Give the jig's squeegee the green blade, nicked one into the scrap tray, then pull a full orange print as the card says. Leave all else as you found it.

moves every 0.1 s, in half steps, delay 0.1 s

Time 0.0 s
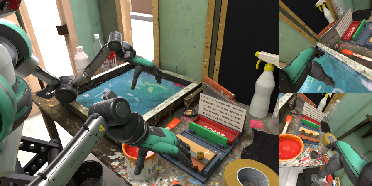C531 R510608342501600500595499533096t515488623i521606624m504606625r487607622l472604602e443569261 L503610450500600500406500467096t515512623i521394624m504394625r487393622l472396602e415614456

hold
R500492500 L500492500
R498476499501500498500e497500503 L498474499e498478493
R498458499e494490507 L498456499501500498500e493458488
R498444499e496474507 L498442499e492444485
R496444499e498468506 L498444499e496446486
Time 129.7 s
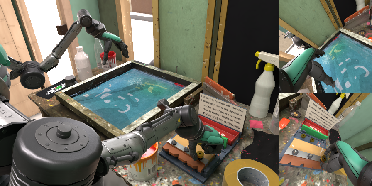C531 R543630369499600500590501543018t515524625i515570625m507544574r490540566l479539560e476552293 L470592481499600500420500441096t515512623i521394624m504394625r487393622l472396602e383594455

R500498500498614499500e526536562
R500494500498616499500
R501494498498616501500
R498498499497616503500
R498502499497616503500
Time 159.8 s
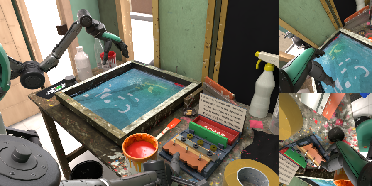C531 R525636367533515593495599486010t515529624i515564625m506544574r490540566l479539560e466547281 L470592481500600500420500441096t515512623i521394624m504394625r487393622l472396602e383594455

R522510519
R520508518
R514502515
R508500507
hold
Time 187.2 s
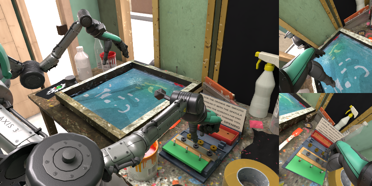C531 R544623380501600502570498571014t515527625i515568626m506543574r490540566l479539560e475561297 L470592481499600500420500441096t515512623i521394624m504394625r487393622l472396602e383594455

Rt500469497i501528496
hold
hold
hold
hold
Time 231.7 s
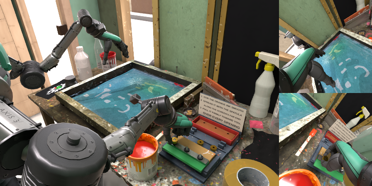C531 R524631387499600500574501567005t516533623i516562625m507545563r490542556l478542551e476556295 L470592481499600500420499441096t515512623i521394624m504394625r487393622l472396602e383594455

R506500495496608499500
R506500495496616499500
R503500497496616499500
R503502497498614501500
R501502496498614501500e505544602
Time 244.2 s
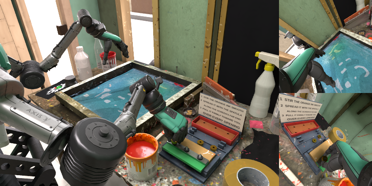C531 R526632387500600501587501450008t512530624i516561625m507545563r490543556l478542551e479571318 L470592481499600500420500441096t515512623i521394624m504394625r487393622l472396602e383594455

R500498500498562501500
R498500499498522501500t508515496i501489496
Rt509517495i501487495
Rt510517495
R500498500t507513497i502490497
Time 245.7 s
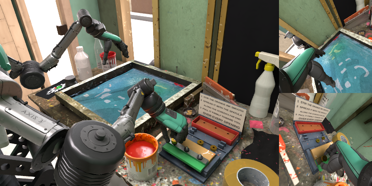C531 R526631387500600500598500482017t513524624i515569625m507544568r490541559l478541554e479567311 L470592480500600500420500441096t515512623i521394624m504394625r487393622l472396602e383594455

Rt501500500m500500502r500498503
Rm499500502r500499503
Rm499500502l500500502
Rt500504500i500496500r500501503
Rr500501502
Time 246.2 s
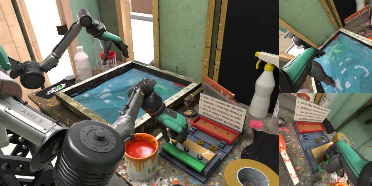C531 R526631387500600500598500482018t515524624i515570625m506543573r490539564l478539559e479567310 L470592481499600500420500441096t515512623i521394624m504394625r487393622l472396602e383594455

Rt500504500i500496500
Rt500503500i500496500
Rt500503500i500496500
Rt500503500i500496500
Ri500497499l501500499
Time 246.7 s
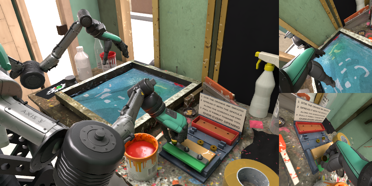C531 R526631387500600500598500482010t515529624i515564625m506543574r490540566l478539560e479567310 L470592481499600500420500441096t515512623i521394624m504394625r487393622l472396602e383594455

Rt501508497i501492497m500500498r500500498l501500498
Rt502515495i503486495m500500497r500500497l501500497
Rt502515495r500500497
R500498500500526500500t502515496i502486496m500500497r500500497l501500497
R502498501500570500500m500500497r500500497
R504500501498602501500m500500497r500500497l500500498e506534592
R504500501498614501500t505516495m500500497r500500497l500500498
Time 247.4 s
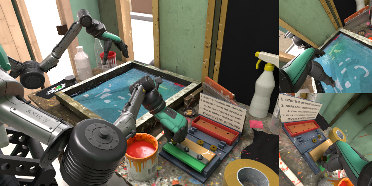C531 R526631387500600501588501452008t512530624i517561625m506544569r490540561l479539555e479570315 L470592481499600500420500441096t515512623i521394624m504394625r487393622l472396602e383594455

R500500500498592501500t505513496i500490496m500500497l500500498
R496500499498546501500t505508498i500497499m500500497r500501497l500501498
Rt504508498i500495498m500500497l500501498
R495500496500500500500t500506498i501493498
Rt499508498i501491497m500501498r500501499l500501499
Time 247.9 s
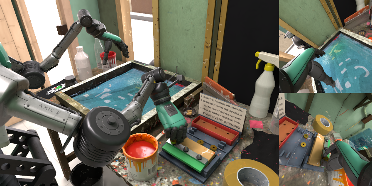C531 R526631387500600500552500415002t517534623i516560624m506544564r490540557l479540552e479574332 L470592481499600500420500441096t515512623i521394624m504394625r487393622l472396602e383594455

Rt499509497i501490496
R500500500500500500500t500510497i501490497r499502499l500501499
Rt500511496i502489496
hold
Rt500511497i501490497
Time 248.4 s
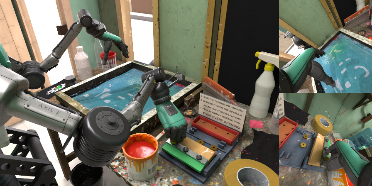C531 R527631387500600501551500414000t517536622i517557623m506545563r490542556l478542551e479574332 L470592481499600500420499441096t515512623i521394624m504394625r487393622l472396602e383594455

Rt500507498i500494498
R497500497500500500500t500501500i500499500
R497502497500492500500t500498500i500501500
R496504499500448500500t500498500i500502500
R496504499500404500500t500497500i500503500
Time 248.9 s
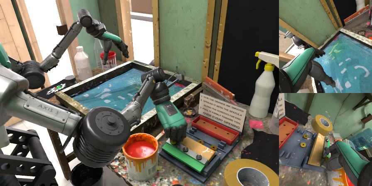C531 R527631387500600501555500417001t517535623i517557624m506545563r490542556l478542551e479574331 L470592481499600500420499441096t515512623i521394624m504394625r487393622l472396602e383594455

R495502496500382500500t499497500i500503500
R495500496500388500500t498494501i500506501m500500502r500499502l500499501e497456399
R495500496501428498500t496491501i499507501m500500504r500499504l500499504
R495502496t494489502i499507502m500500506l500499503
Rt493489502i499505501m500500506r500499506l501499505
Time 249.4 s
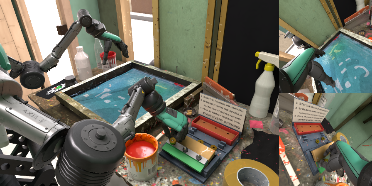C531 R526631387500600500598500480012t518528623i516565624m506544566r490541559l478541553e479567312 L470592481500600500420500441096t515512623i521394624m504394625r487393622l472396602e383594455

Rt497495501m500501504
Rt500505500i499497500m500499505r500499505l501499505
Rt501509500i499496500m500499504
Ri500495500r500500502
Rt501503500i500498500
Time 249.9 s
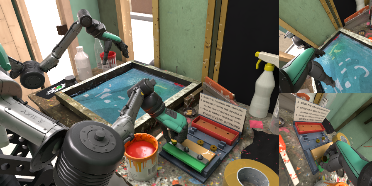C531 R526631387500600500598500482012t515528625i515566625m506543574r490540566l479539559e479567310 L470592481499600500420500441096t515512623i521394624m504394625r487393622l472396602e383594455

Rt501505499i501495499l500500499
Rt501511497i501490497m500500497r500500497l500500497
R500500500499510502500t502516495i502485495l501500497
R502500501499550502500t502516495m500500497r500500497
R504500501500592500500t502517495i503484495m500500497r500500497l501501498
R502498501498612499500i502486495m500500497l501501498e504534599
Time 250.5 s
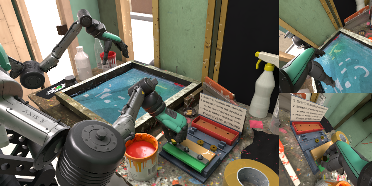C531 R526631387499600500595501468007t514530624i516561625m506544571r490540563l479539557e479569314 L470592481499600500420500441096t515512623i521394624m504394625r487393622l472396602e383594455

R500498500498606501500m500500497r500500497l500500498
R498500499498564501500t504511497i500492498m500500497r500500497l500500498
R497500497498524501500t505508498i500495499m500500497l500500498
Ri501496499m500500497r500501497l500501498
Rt499504499m500500497l500501498
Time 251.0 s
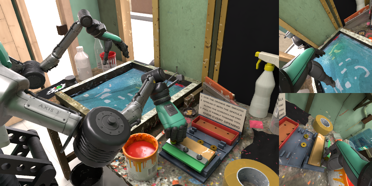C531 R527631387500600500552500415000t517536623i516557624m506544566r490540559l479540553e479575332 L470592481499600500420499441096t515512623i521394624m504394625r487393622l472396602e383594455

R500498500500500500500t499503499i500497499m500501498
Rm500501498r500501499l500501499
Rt499506498i500495499
R498500499r500501499
R498498499500500500500r499501499
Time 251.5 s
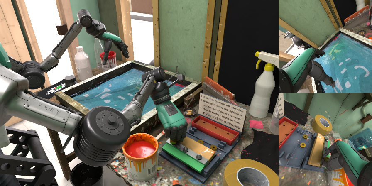C531 R527631387500600500551500414000t516536623i516557624m507545563r490542557l478542551e479575332 L470592481499600500420499441096t515512623i521394624m504394625r487393622l472396602e383594455

Rr499502499
hold
R500500500t500506499i501494498
Ri501495498
R498500499t500502499i500498499
R496502499t500500499i500501500
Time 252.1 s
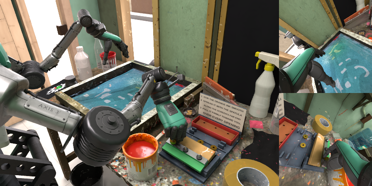C531 R527631387500600500551500414000t516536623i517556624m507545562r490543556l478542551e479575332 L470592481499600500420499441096t515512623i521394624m504394625r487393622l472396602e383594455

R497504497502472501500t500499499i500502500
R497502497502426501500t500498500i500502500
R495502496501392498500t499497500i499503500
R495502496501382498500t498496500i499504500e498456393
R495502496500410500500t497490501i499509501m500500502r500500503l500500502
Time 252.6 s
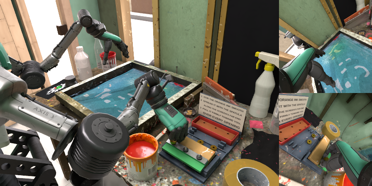C531 R526631388500600500583500444003t518534623i516559624m507545562r490543556l478542551e479572321 L470592481499600500420499441096t515512623i521394624m504394625r487393622l472396602e383594455

R495502496500454500500t494487502i499510502m500499507r500498506l500499504
Rt493486502m500499505r501496505
Ri500503500m500500505r500498505l501498505
Rt500501500m500501504r500501503
Rt501508500i500494500m500500506r500500504l501499504
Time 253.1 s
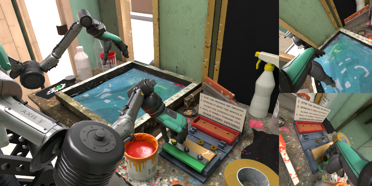C531 R526632387500600500598500482022t514520624i515570626m507544568r490540562l478540556e479567310 L470592481499600500420499441096t515512623i521394624m504394625r487393622l472396602e383594455

Rt501507500i500496500
R500498500t501506500i500495500
Rt500505500i500496500
Rt500502500i500499500
Rt500504499i500496499m500500499
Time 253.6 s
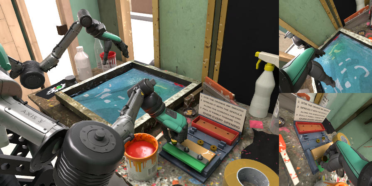C531 R526631387500600500598500482011t515528625i515564626m507544574r490540566l479539560e479567310 L470592481499600500420500441096t515512623i521394624m504394625r487393622l472396602e383594455

Rt501510497i501490497m500500497r500500498l500500498
Rt502516495i503485495r500500497
R500500500500522500500m500500497r500500497l501500497
R502500499499564502500t501516495i502484495m500500497r500500497
R504498501499600502500t502516495m500500497r500500497l501501498
R504498501498614501500t504517495i501486495m500500497r500500497l500500498e503534603
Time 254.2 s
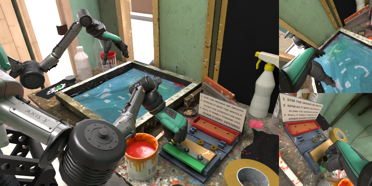C531 R526631387500600501589501454008t512530624i516561625m507544570r490540562l479539556e479570315 L470592481500600500420500441096t515512623i521394624m504394625r487393622l472396602e383594455

R498500499498596501500t504515496i501490497m500500497r500500497l500500498
R496500499498550501500t504512497i501493498m500500497l500500498
Rt501507498i501493498m500500497r500501497l500501498
R495502496500500500500t500505498m500500497l500501498
Rt499503499i500495498m500501498l500501498
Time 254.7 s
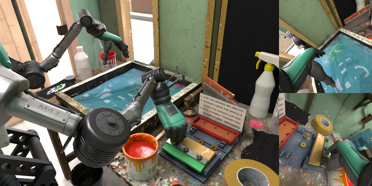C531 R527631387500600500552500415000t517536623i516558624m507544565r490540558l479540553e479575332 L470592481499600500420500441096t515512623i521394624m504394625r487393622l472396602e383594455

Rt499501500i500498499m500501498r500501499
R500500500500500500500t499501500m500501500r499502499l500501499
Rl500501500
Rt499503499i500497499r500501500
hold
R500498500500500500500
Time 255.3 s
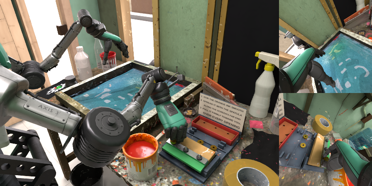C531 R527631387500600501551500414002t516534623i516558624m507545563r490542556l478542551e479575332 L470592481499600500420499441096t515512623i521394624m504394625r487393622l472396602e383594455

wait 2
R498500499
Ri500497500m500499501
Rt500501500i500499500
R496502499499500502500t500499500i500500499m500501500
R494502498499474502500i500501499m500501499
R494502498500434500500t500498500i500502500
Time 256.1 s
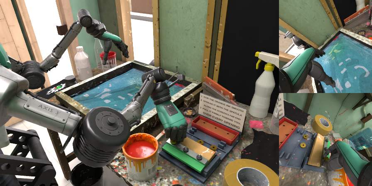C531 R527631387500600500551500414003t516534623i516558624m507545564r490542557l478542551e479575332 L470592481499600500420499441096t515512623i521394624m504394625r487393622l472396602e383594455

R492500498501408498500t500497500i500503500
R493500496502400499500t499496500i500504501
R493500496502400501500t497492500i499507501m500498504r500499502l500498503e498458408
R495500496502402501500t497493500i499507501m499500506r500498507l500499503e495450413
R496500499501428498500t497494501m499500506l501498505
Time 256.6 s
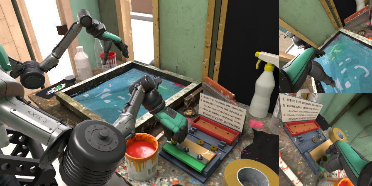C531 R526631387500600500596500471012t517528624i516564625m507545564r490542557l478541552e479569313 L470592481500600500420499441096t515512623i521394624m504394625r487393622l472396602e383594455

R498498499501466498500t500498501m500500502r500499503l500500503
R498498501502490501500m500500502r500500502l500500503
Rt501502500m500500502r500500502l500500502
hold
Rm500500502r500500502
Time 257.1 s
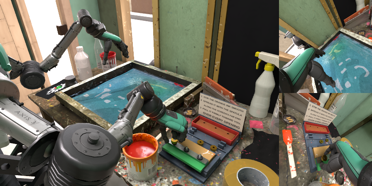C531 R525631387500600500600500503019t515523625i515570625m506544570r490540564l478540558e478564305 L470592481499600500420499441096t515512623i521394624m504394625r487393622l472396602e383594455

Rm500500502l501500501
Rm500500502
R500500500t500501500m500499502l500499501
R500498500t500505500i500496500l500499501
R500496500500502500500m500500501
R500496500500528500500t500505500i500496500
R500498500498564499500t500504500i500495500
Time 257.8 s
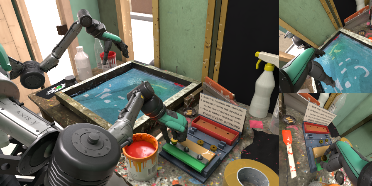C531 R525631387500600501600500501012t515528624i515566625m507543574r490540566l479539560e478564305 L470592481499600500420500441096t515512623i521394624m504394625r487393622l472396602e383594455

R499500502498588501500t500502499i500498499
R501498502498596501500t500507498i501493498m500500499r500500498l500501498
R502498501498598499500t502514496i502487496m500500497r500500497l501500497e505530589
R501498498498596499500t502517495i502485495l501500497
R501498498498568501500t503516495m500500497r500500497l501500497
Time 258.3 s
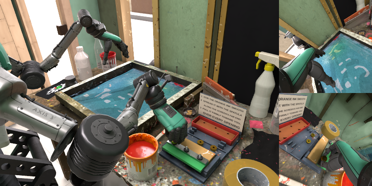C531 R526631387500600501570501429007t514531624i516563625m507544572r490540564l479539558e479573323 L470592481499600500420499441096t515512623i521394624m504394625r487393622l472396602e383594455

R498500499498532501500t505516495i502486496m500500497r500500497
R498498499i502487496m500500497l500500498
Rt507516495m500500497r500500497l500500498
hold
Rt507516495m500500497r500501497l500501498
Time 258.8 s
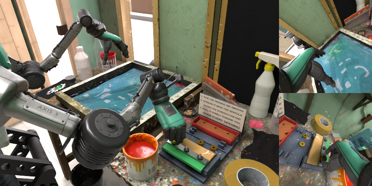C531 R525631387500600500552500415006t512532624i517562625m507544568r491540560l479539554e479575331 L470592481499600500420500441096t515512623i521394624m504394625r487393622l472396602e383594455

Rt505511497i501491497m500500498r500500499
R500498500t501502500i500498500m500500501r500500501l500500501
R500496500t500499500i500501500
Rt500499500i500501500
R500496500t500498500i500502500
R500494500t500498500i500502500
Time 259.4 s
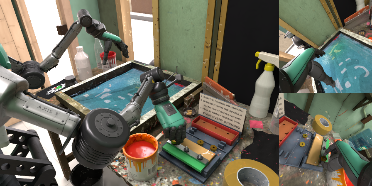C531 R525630387500600500553500415010t512529624i517564625m507544567r491540560l479540554e479575331 L470592481499600500420500441096t515512623i521394624m504394625r487393622l472396602e383594455

R502488501t501493500i499507500m500500502r500500502l500500501
R506480502500496500500t502493500i499506500m500500504r500500503l500499502
R518476503500490500500i499505500m500500505r500500504l501499503
R539480509500480500500t502498500r499501503
R559492518500470500500m500500503r499500502l500500502
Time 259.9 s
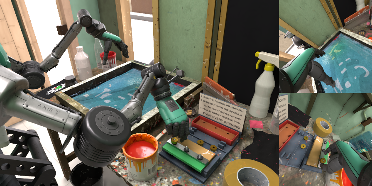C531 R528626387500600500557500418020t513522624i516571625m507544572r491540563l479539557e480573331 L470592481499600500420500441096t515512623i521394624m504394625r487393622l472396602e383594455

R577504523502466499500r500500502
R582516526502466499500r500500502l500500502
R572532525501468498500
R553542524501472498500
R532540518e499500525
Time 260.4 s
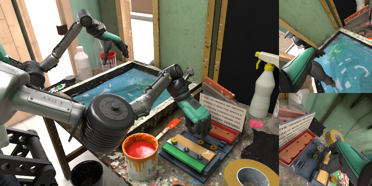C531 R547630393499600500578500437021t515522624i516572625m507544574r490540566l479539559e482570337 L470592481499600500420500441096t515512623i521394624m504394625r487393622l472396602e383594455

R516530511e498500520
R505516506
hold
hold
hold
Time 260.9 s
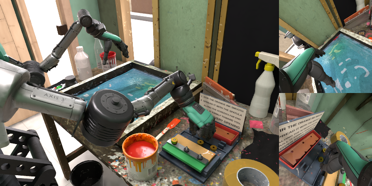C531 R550636395500600500580500440021t515522624i516572625m507544574r490540566l479539559e482570342 L470592481499600500420500441096t515512623i521394624m504394625r487393622l472396602e383594455

R501500498
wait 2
R500508500
R500518500t501502500i500499500
R500528500t501507499i500494499m500500499r500500499l500501499
R501530498t500501500i499500500m499500500r500499500l500501500
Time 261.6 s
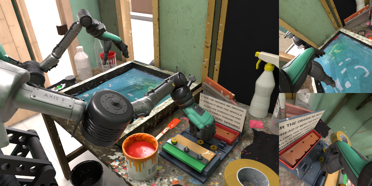C531 R550637395500600500580500440021t515522624i516572625m507544574r490540566l479539559e481571342 L470592481499600500420500441096t515512623i521394624m504394625r487393622l472396602e383594455

R501524498t500506499i500494499m500500499r500500499l500500499
R500512500t500498501i500501501m500500501r500500501l500500501
R500504500t500504500i500496500m500500499r500501500l501500500
Rt500497501i500502501m500500501r500500501l501500501
R500500500
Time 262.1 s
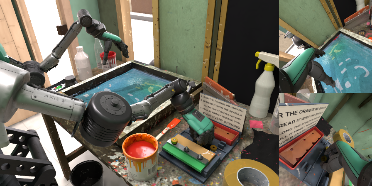C531 R550643395500600500580500440015t515526624i515568625m506544574r490540566l479539559e480572344 L470592481499600500420500441096t515512623i521394624m504394625r487393622l472396602e383594455

hold
Rt500503500i500497500
Rt500506500i500494500
hold
Rt500502499i500497499
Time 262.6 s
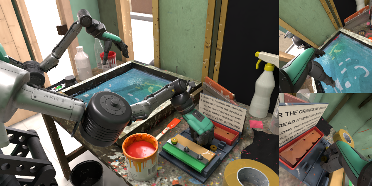C531 R550643395500600500580500440012t515528624i516566626m507544574r490540566l479539560e480572344 L470592481499600500420500441096t515512623i521394624m504394625r487393622l472396602e383594455

Rt501508498i501492498m500500498r500500498l500500499
Rt501514496i502486496m500500497r500500497l500500497
Rt501512497i502488497m500500497r500500497
Rt500507498i500493498m500500497r500500497l501500497
Ri500494498m500500497r500500497
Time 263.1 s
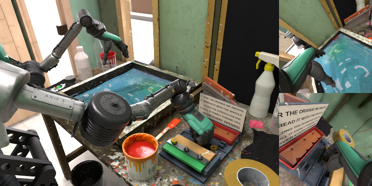C531 R550643395500600500580500440008t515530624i516563625m507544572r490540564l479539557e480573344 L470592481499600500420499441096t515512623i521394624m504394625r487393622l472396602e383594455

Rm500500497r500500497l501501498
Rm500500497r500500497l500500498
hold
R500494500m500500497r500501497l500500498
R500486500500498500500
R500474500500490500500
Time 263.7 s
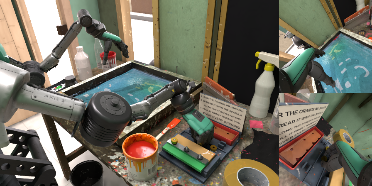C531 R550642395500600500580500441008t515530624i515563625m507544567r490540559l479539554e480572344 L470592481499600500420499441096t515512623i521394624m504394625r487393622l472396602e383594455

R498466499500478500500m500501498r499501499l500501499
R497460497502446501500
R495460494502412501500e511474393
R490462491502394499500i501492498r500502499l500501499e506464383
R485462487502390499500t501509498i502490497e499458389
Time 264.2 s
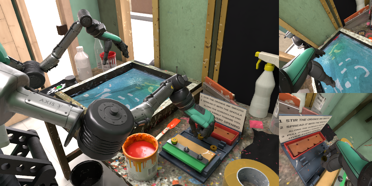C531 R550634395500600500597500474009t515530624i515563625m507545564r490541557l479541552e482569329 L470592481499600500420499441096t515512623i521394624m504394625r487393622l472396602e383594455

R480466482502390499500t501511497i502489497m500500499e494456402
R479472479502392501500t501513497i502487496e493454419
R479478479502404501500t501514496i502486496e494456442
R482486478502414501500t501516495i502485495
R482488478504420501500r500500499
